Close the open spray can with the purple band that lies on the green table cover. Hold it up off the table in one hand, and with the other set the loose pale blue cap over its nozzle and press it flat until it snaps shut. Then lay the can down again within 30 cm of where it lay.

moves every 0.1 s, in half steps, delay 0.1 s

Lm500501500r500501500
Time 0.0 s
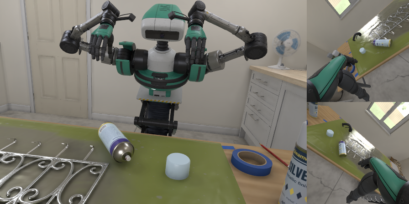C516 R450516469500600499489499401096t515488623i521606624m504606625r487607622l472604602e388507535 L536513457500600500511500599096t515512623i521394624m504394625r487393622l472396602e617495495

Lt500497501i500502501r500502500l500501501
Lt500492502i500504501m500502500
Lt500497501i500502500m500501500
Lt500501500i500499500
hold
Li500500501
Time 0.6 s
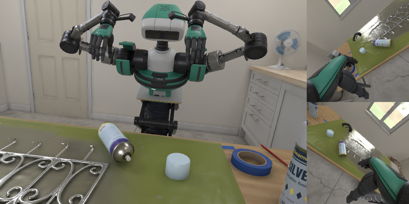C516 R450516469500600499489499401096t515488623i521606624m504606625r487607622l472604602e388507535 L536513457500600500511500599096t515510624i521395625m504395625r488395622l472397603e617495495

Lt500499500m500501500l500499499
R505504486500502500500t500505501i500495501m500495500r500495500l500497502 L497506484500502500500t500493501i500506501m500505500r500505500l500502501
R514514463500506500500 L492516459500504500500i500504500
R522524439502512500500i500495501m500495500r500495500l500497502 L490526431500506500500m500505500r500505500
R527530423502514498500t500505500i500495500m500495500r500495500l500496502 L487534413500508500500m500504500r500504500
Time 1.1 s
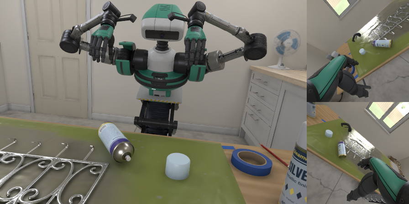C516 R453519463500600500484500401093t515493624i521600625m504602625r488602622l472601604e391506529 L534516449500600500514500599086t515503625i521405627m504400625r488400622l472399604e616497493

R529532418500516498500m500495500r500495500 L486538405498510502500i500496498e483516475
R531534416500518498500t500508501i500497500m500498500l500497502 L484538405498512502500m500502500l500497498
R531534416500518500500t500522501i500490501m500494500 L484538405498514502500i500494498
R531536416500518500500t499500500i500501500m500499500 L484542405498516502500t500496500i500493498m500501500
R529538416500520498500t500495499i500502500 L486544403496518502500t500499500l500501501
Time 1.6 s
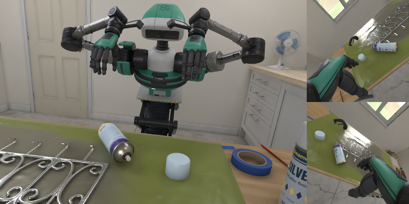C516 R460528441501600502469502405069t515509625i521591626m504595625r488597622l472596607e401503512 L530526425499600500525500597084t515502625i521404627m504403625r488403622l472396602e610502485

R529538416500522498500e552494441 L486544405496520502500i500497498l500503502e474520470
R529540418500522498500 L483544407496520502500t500502500e466522470
R529540418500522498500 L483544407496522502500e460522468
R529542418502524498500 L485548407496526502500
R529546420502526498500 L485552409496528502500
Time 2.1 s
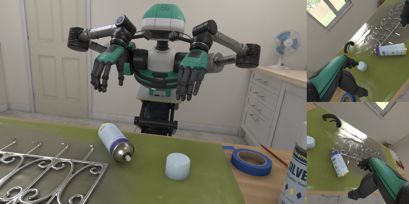C516 R468538419503600504451505413084t515498624i521596626m504596625r488597622l472596607e416503496 L527538400499600499544502590083t515503625i520405627m504404625r488403622l472399604e600508477

R529548422500530500500 L485554411496528502500t500499500i501492498m500501500l500502501
R527550423500532500500 L485558413496530502500t500493501i501495499m500502500l500504502
R524554431502534498500 L487560421496530502500t500487501i500499500m500504500
R520556437502536498500 L488562429496528502500t500502499i500498499m500499500l500498499
R517554451502536498500 L489560443496522502500t500506499i500500499l501500500
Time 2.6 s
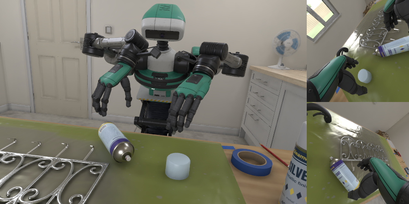C516 R474552400506600505428508431084t515498624i521596626m504596625r488597622l472596607e439509484 L523553378497600497566504575075t515494626i521402627m504406625r488403622l472402606e583519469

R512550465502536498500 L492558459498514502500i500499499
R507540478502530498500 L495548476498506502500l500501500
R505532490500524498500 L497536488l500501501
R500518498500516500500 L498520496i500496498
R500508500 L500510500t500498500i500493498m500501500
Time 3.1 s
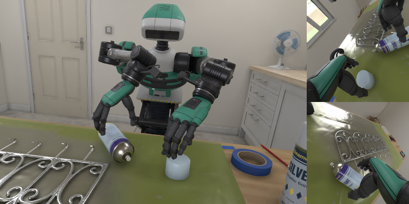C516 R476562394509599506414511451084t515498624i521596626m504596625r488597622l472596607e454515480 L522565372496600496570505571083t515503624i521405627m504404625r488403622l472402606e573524467

R500500500 Lt500492501i500496499m500502500
Lt500486501i500499500m500504500
Lt500502500i500496499m500499500
Lt500507499i500498498
hold
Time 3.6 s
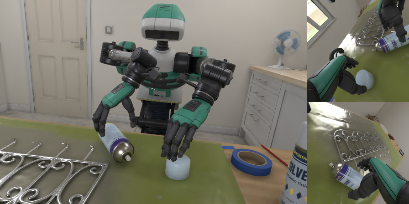C516 R476562394509599506414510451084t515498624i521596626m504596625r488597622l472596607e454516480 L522565372496600496570505571083t515500625i521401626m504404625r488403622l472403606e573525467

R500496502 L500496500i500502499
Li500502500
hold
hold
R498516500 L502512500
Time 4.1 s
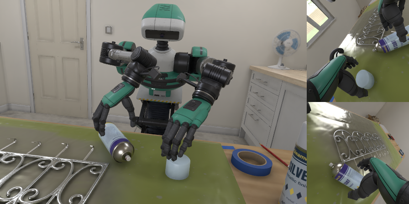C516 R476562394509599505414510451084t515498624i521596626m504596625r488597622l472596607e454515480 L522565372496600496570505571084t515503624i521404626m504404625r488403622l472403606e573524467

R496534500 L502528498
R494548500 L502542498
R496550500t500502500i500499500m500498500r500498500l500499500 L502546498t500498500i500502500m500503500r500503500
R498542502t500505501m500499500 L502540500t500496500i500501500m500501500l500502501
R500530502t500514501i500495501m500497500r500498500 L500530500t500491501i500504500m500502500e500508500
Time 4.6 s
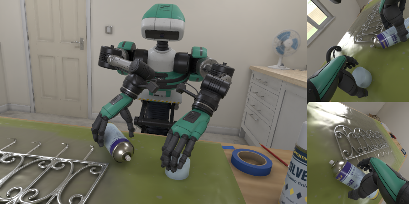C516 R475572394509599506414510451081t515499624i521596626m504595625r488595622l473593608e453520480 L523575372496600496570505571081t515501624i520405626m504405625r488405622l472403606e573529467

R500516502t500501500i500500499m500499500 L500516500t500498500i501500500
Rt500507500i500497500m500497500 Lt500502500i501501500
R500498500t500493499i500501499m500499500
Rt500500499i500498500m500497500r500497500l499497501 Lt500499500i500502500m500503500r500503500l500502501
Rt500503500i500496500m500495500r500495500l499494501 L500500502t500496500i500504500m500505500r500505500l500504502
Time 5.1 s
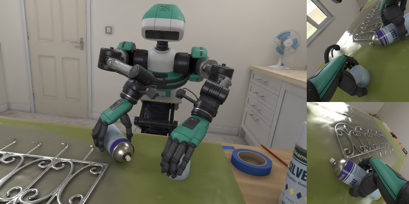C516 R475575394509599505414510451074t515504624i521593625m504592625r488593622l473589609e453521480 L523577371496600496570505571077t515499625i521407626m504407625r488407622l472406607e572529467

Rt500505500i500495500r500495500l500495501 Li500504500m500505500r500505500
Rt500506500i500495500m500495500r500495500l500499499 Lt500496500i500504500m500505500r500505500l500504501
Rt500499500i500496500m500495500r500495500l499507498 Lt500496500i500504500m500505500r500505500l500505501
Ri500495500m500495500r500495500l499507498 Lt500496500i500504500m500505500r500505500l500507501
Ri500495500m500495500r500495500 Lt500496500i500504500m500505500r500505500l500506500
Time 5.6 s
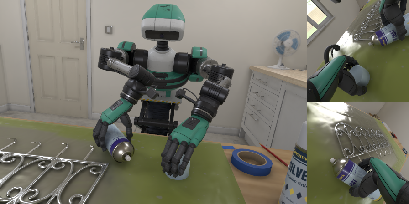C516 R475575394509599506414510451064t515506624i521585625m504585625r488585622l473588610e453521480 L523577372496600496570505571064t515493625i521414626m504415625r488415622l472415609e573529467

Ri500495500m500501500r500495500 Lt500496500i500504500m500505500r500505500l500505500
Ri500495500r500495500 Lt500501500i500504500m499500500r500505500l500504500
Rt501520499i500492499m500495499r500497500 Li500505500m500499500r500505500l500505500
Rt503541493i500483498m500488498r500496500l500501500 Li500505500r500505500l500505500
Rt504555483i499475495m500484497r500493499l500499500 Lt500494500i500501500m500502500r500501500l500500499
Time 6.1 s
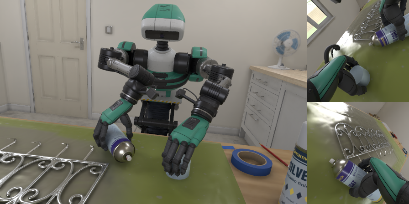C516 R475575394509599506414510451060t516508625i521582625m504583625r488583622l473588609e453521480 L523577372496600496570505571063t515495625i521418626m504415625r488422622l472422609e573529467

Rt504552484i499473495 Lt501487500i500502500m500504500l500498500
Rt503552482i499470493m500483496 Lt501482499i499505499m500505499
R500494500498498500500i500469493l500498500 L500494502t501485499i499507499
R500474502496498498500r501492499 L500470502t500486499i499510499m500507499r500502500l500502500
R500454504492496494500 L500442504
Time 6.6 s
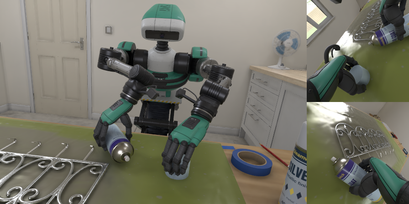C516 R475572394510599504414510450058t517510625i520583625m503583625r487583622l473585610e451521480 L523574371496600496570505571057t515490625i521418625m504417625r488422622l472421609e573529467

R504444506487490487500 L498418508
R503446510481486483500t502551482l500499500 L495404514
R505454510477484481500 L491400518
R505462510475484479500 L489400523
R507468512475484479500 L488400527e510450507
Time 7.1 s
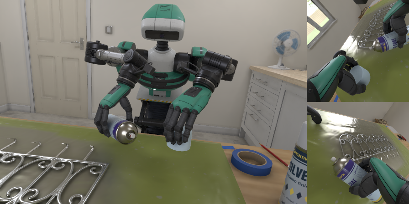C516 R477562395524597490422512438058t517510624i520583625m503583625r487583622l473584610e433515484 L521552375496600496570505571056t515490625i521419625m504418625r488423622l472421609e576519467

R507468512475484481500t501551482l500499500 L488400531502500502500e510448509
R509470515475484481500 L486406535507500510500
R509476515477484479500 L484416535513500521500
R509476513477484479500 L486428531516500527500
R511476515477484479500 L488442529518500531500
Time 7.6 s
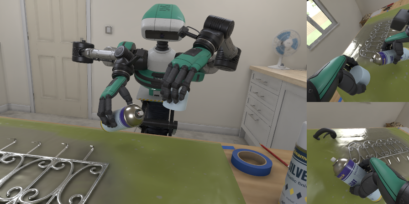C516 R480555398543586474435510425058t515510624i520583625m503583625r487583622l473583610e417517492 L517529383484599503569509572056t515490625i521419625m504418625r488423622l472421609e578510469

R513476517475484481500 L489454525518500531500
R515478517475484481500 L489464523518498531500
R519478519477484481500 L489474523518498531500
R521480521479484481500 L489480523518500531500
R523480521481486483500 L487488521516500531500
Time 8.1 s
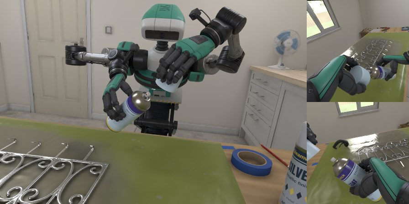C516 R485549402561571465448503415058t515510624i520583625m503583625r487583622l473583610e407522499 L512520390457588518565516574056t515490625i521419625m504418625r488423622l472421609e582512469

R521482519485490487500 L485496519516498529500
R513488513492494494500t502551483m501483497l500499500 L485504517515498525500e524526501
L487510513511500521500e518522501
L492510508
L496502504502500504500
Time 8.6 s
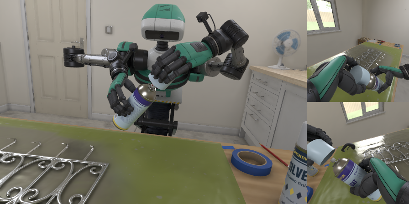C516 R488547404567564463452500412058t514510624i520583625m504583625r487583622l473583610e405523501 L508520394441576527561521577056t515490625i521419625m504418625r488423622l472421609e587519469

hold
hold
L494506504500502498500t500482498i501510499
L488516507500502496500t501470494i500516498m501509498
L481524511500502496500t502463491i500519497m501511498
